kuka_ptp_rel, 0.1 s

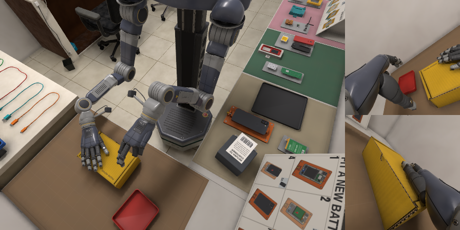R joints 13 35 -11 63 60 -55 -61, 666 -119 857, 36 32 -87, 64 60 48, 29, tips 57 104 74, 26 143 96, 4 153 103, -17 145 97, -40 123 85. L joints -3 41 -17 96 -3 -75 15, 628 69 1025, 42 -5 -91, -90 11 -42, 96, tips 15 12 123, 24 -106 124, 7 -106 125, -10 -41 66, -21 -39 60. Torso joints 560. Base. Camera 745 314 1639, -44 -25 -86, -42 91 -5

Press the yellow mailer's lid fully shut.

R: PTP_REL {A1 -0.05, A2 0.08, A3 -0.04, A4 -0.13, A5 -0.11, A6 0.08, A7 0.01}
R: GRIP(28.7)
L: PTP_REL {A1 0.01, A2 0.01, A3 0.01, A4 -0.05, A5 0.02, A6 0.03, A7 -0.01}
L: GRIP(95.6)
